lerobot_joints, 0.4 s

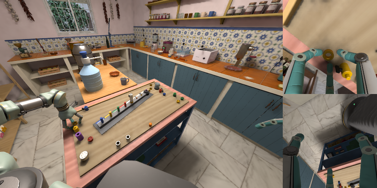R joints 110 69 -87 112 -126 136 84, 395 -382 268, 0 0 -100, 0 100 0, 142, tips 0 -82 147, 71 41 147, -71 41 147. L joints 74 88 -92 88 -114 85 -75, 349 610 26, 0 0 -100, 64 -76 0, 46, tips 0 30 146, 27 -16 146, -27 -16 146. Torso joints 358. Base. Head 19 36. Camera 106 27 588, 77 26 -59, 32 -95 0
{"right_j1.pos": 110.0, "right_j2.pos": 69.4, "right_j3.pos": -87.3, "right_j4.pos": 112.3, "right_j5.pos": -126.1, "right_j6.pos": 136.2, "right_j7.pos": 84.1, "right_grip.pos": 100, "right_thumb_x.pos": 0.0, "right_thumb_y.pos": -81.8, "right_thumb_z.pos": 146.7, "right_index_x.pos": 70.7, "right_index_y.pos": 40.8, "right_index_z.pos": 146.7, "right_middle_x.pos": -70.7, "right_middle_y.pos": 40.8, "right_middle_z.pos": 146.7, "left_j1.pos": 74.4, "left_j2.pos": 87.9, "left_j3.pos": -92.5, "left_j4.pos": 87.8, "left_j5.pos": -114.3, "left_j6.pos": 85.0, "left_j7.pos": -74.7, "left_grip.pos": 32, "left_thumb_x.pos": 0.0, "left_thumb_y.pos": 30.5, "left_thumb_z.pos": 146.4, "left_index_x.pos": 26.6, "left_index_y.pos": -15.6, "left_index_z.pos": 146.0, "left_middle_x.pos": -26.7, "left_middle_y.pos": -15.7, "left_middle_z.pos": 146.0, "t1.pos": 358.0, "forward.pos": 0.0, "left.pos": 0.0, "turn_left.pos": 0.0, "pan.pos": 18.6, "tilt.pos": 36.0}

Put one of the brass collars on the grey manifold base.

{"right_j1.pos": 110.0, "right_j2.pos": 69.3, "right_j3.pos": -87.3, "right_j4.pos": 112.2, "right_j5.pos": -126.1, "right_j6.pos": 136.2, "right_j7.pos": 84.1, "right_grip.pos": 100, "right_thumb_x.pos": 0.0, "right_thumb_y.pos": -81.8, "right_thumb_z.pos": 146.7, "right_index_x.pos": 70.7, "right_index_y.pos": 40.8, "right_index_z.pos": 146.8, "right_middle_x.pos": -70.7, "right_middle_y.pos": 40.8, "right_middle_z.pos": 146.8, "left_j1.pos": 74.4, "left_j2.pos": 87.9, "left_j3.pos": -92.5, "left_j4.pos": 87.8, "left_j5.pos": -114.4, "left_j6.pos": 85.1, "left_j7.pos": -74.7, "left_grip.pos": 26, "left_thumb_x.pos": 0.0, "left_thumb_y.pos": 26.6, "left_thumb_z.pos": 146.4, "left_index_x.pos": 22.9, "left_index_y.pos": -13.5, "left_index_z.pos": 146.2, "left_middle_x.pos": -23.4, "left_middle_y.pos": -13.5, "left_middle_z.pos": 146.2, "t1.pos": 357.8, "forward.pos": 0.0, "left.pos": 0.1, "turn_left.pos": 0.0, "pan.pos": 18.6, "tilt.pos": 36.0}
